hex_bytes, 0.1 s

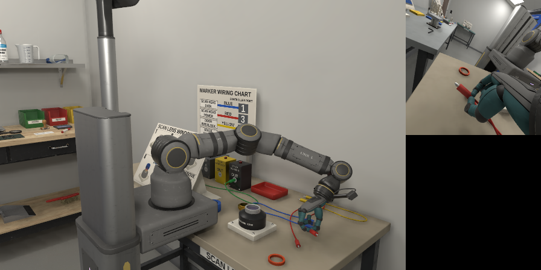R 321 490 888, -7 95 -29, -97 -13 -19, 0, tips 15 32 90, 16 44 91, 5 37 53. Base. Camera 531, 0 21 98, 100 0 0

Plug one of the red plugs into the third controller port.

86F7AE7A986382170BFFF800800800800800800800800800800800800
